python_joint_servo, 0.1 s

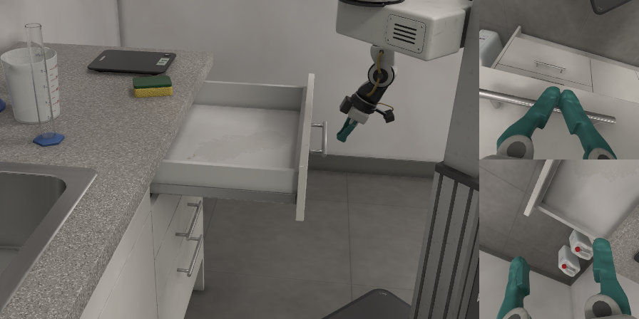R joints -19 46 -1 78 1 55 18, 534 -24 1144, 0 0 -100, 0 100 0, 72. L joints -54 89 5 98 86 -29 15, 255 5 807, 29 31 -91, -72 70 0, 0. Torso joints 878. Camera -742 1117 1495, 70 -55 -46, -61 -79 1
right.servo_j([-0.328, 0.811, -0.017, 1.367, 0.014, 0.963, 0.309])
right.gripper.move(0.072)
left.servo_j([-0.934, 1.559, 0.081, 1.702, 1.502, -0.515, 0.265])
left.gripper.move(0.000)
torso.move(0.878)

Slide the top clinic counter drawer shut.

left.servo_j([-0.934, 1.556, 0.077, 1.706, 1.492, -0.509, 0.274])
